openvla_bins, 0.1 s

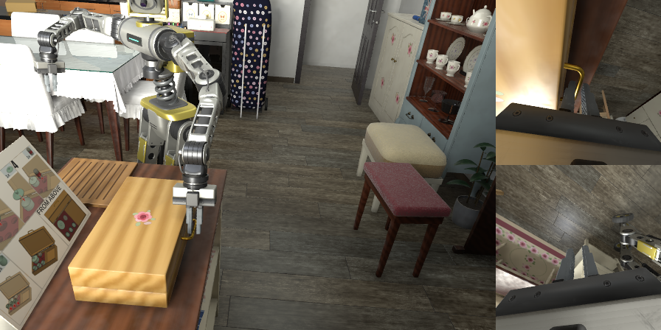R -862 -336 1622, -13 90 42, 72 -20 66, 16. L -145 173 1003, -4 98 21, 100 5 -3, 13. Base. Camera 726, 6 -87 -48

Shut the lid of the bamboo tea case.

128 128 128 128 128 128 37 129 116 126 128 128 128 30 128 128 128
